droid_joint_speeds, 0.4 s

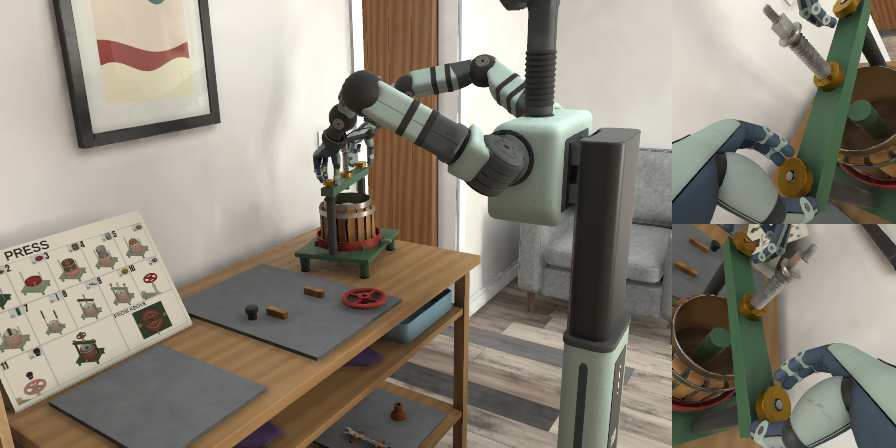R joints 126 21 42 71 22 -39 -69, 620 -115 272, -2 -1 -100, 58 82 -1, 43, tips 13 12 104, 20 67 105, 6 69 105, -9 34 54. L joints 128 30 62 97 52 -4 -39, 568 110 271, -1 -1 -100, -94 33 1, 43, tips 12 -12 104, 20 -67 105, 5 -68 105, -8 -34 54. Torso joints 821. Base. Camera -401 1368 643, 58 -76 -30, -80 -59 -5

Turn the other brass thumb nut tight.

[-0.34, -0.29, -0.18, -0.88, -0.54, -1.19, -0.72, 0.60, 0.000, 0.002, 0.000, 0.000, -0.020, 0.000, -0.001, -0.019, 0.001, 0.000, 0.000, 0.000, 0.05, -0.49, -0.02, -0.15, 0.66, 0.13, 1.31, 0.64, 0.000, -0.016, 0.000, 0.000, 0.020, -0.002, 0.000, 0.015, 0.000, 0.000, 0.000, 0.000, 0.000, 0.000, 0.000, 0.000]
